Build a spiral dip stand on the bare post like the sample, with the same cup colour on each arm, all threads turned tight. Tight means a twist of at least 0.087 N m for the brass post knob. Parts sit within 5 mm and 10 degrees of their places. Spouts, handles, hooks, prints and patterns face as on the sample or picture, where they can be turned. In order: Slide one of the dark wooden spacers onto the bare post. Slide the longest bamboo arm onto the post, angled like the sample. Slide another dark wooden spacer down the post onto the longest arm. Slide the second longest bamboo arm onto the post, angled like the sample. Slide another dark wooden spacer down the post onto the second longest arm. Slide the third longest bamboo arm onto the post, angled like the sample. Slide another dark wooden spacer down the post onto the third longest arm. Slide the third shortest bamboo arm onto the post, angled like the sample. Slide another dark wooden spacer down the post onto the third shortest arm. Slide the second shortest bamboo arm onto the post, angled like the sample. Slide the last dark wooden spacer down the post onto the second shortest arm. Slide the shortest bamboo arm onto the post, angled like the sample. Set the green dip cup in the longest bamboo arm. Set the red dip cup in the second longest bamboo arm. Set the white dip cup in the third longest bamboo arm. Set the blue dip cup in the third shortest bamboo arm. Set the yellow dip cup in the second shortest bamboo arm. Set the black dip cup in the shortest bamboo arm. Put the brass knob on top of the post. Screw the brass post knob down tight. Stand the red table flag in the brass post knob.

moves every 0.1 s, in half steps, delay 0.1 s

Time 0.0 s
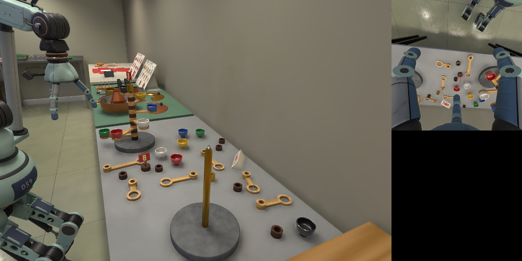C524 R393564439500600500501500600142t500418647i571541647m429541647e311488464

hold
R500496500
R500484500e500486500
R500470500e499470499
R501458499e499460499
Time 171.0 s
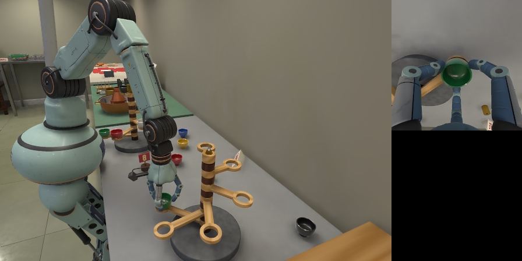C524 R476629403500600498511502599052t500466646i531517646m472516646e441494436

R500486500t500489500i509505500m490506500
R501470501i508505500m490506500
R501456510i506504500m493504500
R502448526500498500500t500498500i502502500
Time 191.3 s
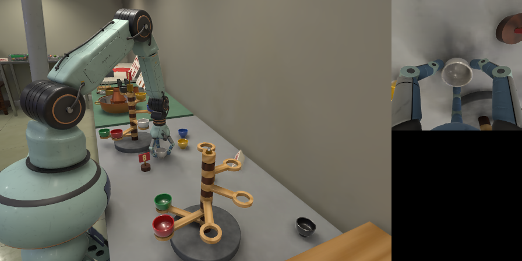C524 R460640503500600500401500511055t500465646i531518646m469518646e447498470

R500482500t500505498i493495497m507496498
R502464496500504500500t500509497i487492495m512493496
R509438478499524501500t500510497
R518420455498546504500
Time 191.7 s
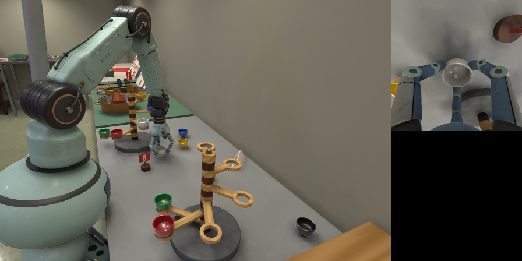C524 R461636503500600500401500512051t500466646i529517646m471516646e446495469

R525422433500560503500
R525434416500564503500i489492496
R523446405499562501500
R522458397497558503500
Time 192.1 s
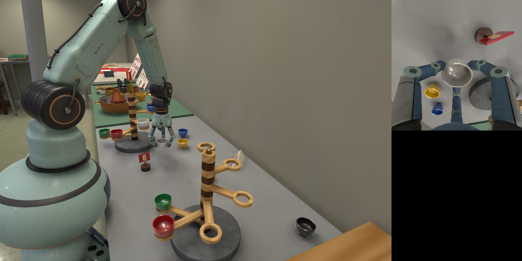C524 R465620489498600501414498550050t500467646i529517646m472516646e446481454

R519466392499556501500
R518470390499558501500
R516472389499560501500
R516476389497562500500
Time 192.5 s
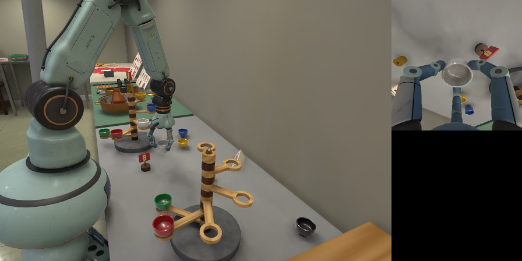C524 R469612467497600501443497582050t500467646i529517646m472516646e445472438

R516478389497564500500
R516480389497566500500
R518480387497568500500
R518480387497572500500
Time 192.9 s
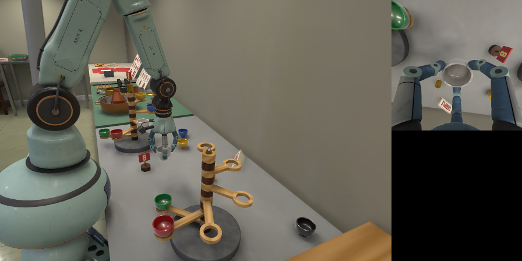C524 R472607443498600502487498599050t500467646i529517646m472516646e443466424

R518482387499574499500
R518482387499574499500
R519482386500574500500
R522482386500572500500
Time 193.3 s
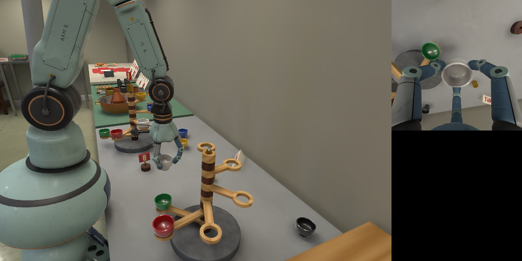C524 R475604422499600503534497594050t500467646i529517646m472516646e439462412

R526484388501566499500
R530482389501556499500
R540482391501534499500
R550482395501510499500
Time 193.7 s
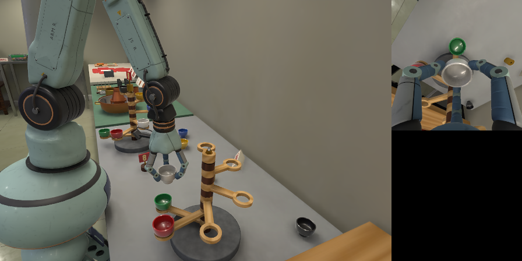C524 R481599395502600505579495561050t500467646i529517646m472516646e438462404

R562482406499476499500
R572482419493446498500
R579484432490428498500
R578486449492424500500
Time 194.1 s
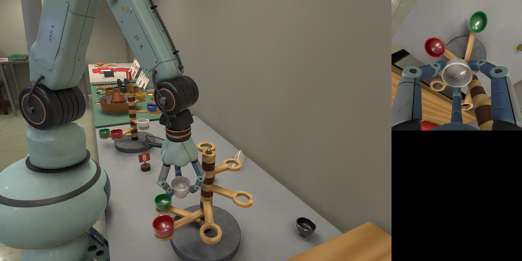C524 R494595375502600505569495572050t500467646i529517646m472516646e444465396

R575488460492428500500
R566490471494436500500
R547492483494454500500
R530494491497472500500
